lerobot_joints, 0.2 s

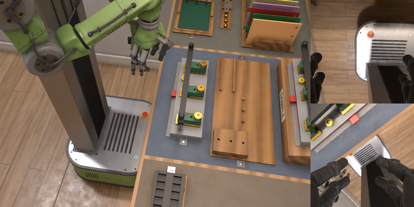R joints -37 -57 53 113 125 141 -73, 225 -88 949, -1 0 -100, -57 -82 0, 45, tips 18 -31 146, 18 30 147, -18 30 146, -18 -30 147. L joints -22 -32 -9 93 163 62 -85, 126 179 638, 0 0 -100, 0 -100 0, 126, tips 18 74 147, 18 -74 147, -18 -74 147, -18 74 147. Torso joints 810. Base. Camera 357 -750 1692, -10 55 -83, 99 17 -1
{"right_j1.pos": -36.8, "right_j2.pos": -57.1, "right_j3.pos": 52.8, "right_j4.pos": 113.5, "right_j5.pos": 125.5, "right_j6.pos": 141.1, "right_j7.pos": -73.2, "right_grip.pos": 36, "right_thumb_x.pos": 18.1, "right_thumb_y.pos": -30.6, "right_thumb_z.pos": 146.4, "right_index_x.pos": 18.4, "right_index_y.pos": 30.3, "right_index_z.pos": 146.6, "right_middle_x.pos": -18.4, "right_middle_y.pos": 30.2, "right_middle_z.pos": 146.3, "right_ring_x.pos": -18.4, "right_ring_y.pos": -30.1, "right_ring_z.pos": 146.6, "left_j1.pos": -21.7, "left_j2.pos": -32.0, "left_j3.pos": -8.8, "left_j4.pos": 93.5, "left_j5.pos": 163.4, "left_j6.pos": 61.8, "left_j7.pos": -85.0, "left_grip.pos": 100, "left_thumb_x.pos": 18.4, "left_thumb_y.pos": 74.0, "left_thumb_z.pos": 146.6, "left_index_x.pos": 18.4, "left_index_y.pos": -74.1, "left_index_z.pos": 146.5, "left_middle_x.pos": -18.4, "left_middle_y.pos": -74.1, "left_middle_z.pos": 146.5, "left_ring_x.pos": -18.4, "left_ring_y.pos": 74.1, "left_ring_z.pos": 146.5, "t1.pos": 809.8, "forward.pos": 0.0, "left.pos": 0.0, "turn_left.pos": 0.0}

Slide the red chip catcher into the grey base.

{"done": true}
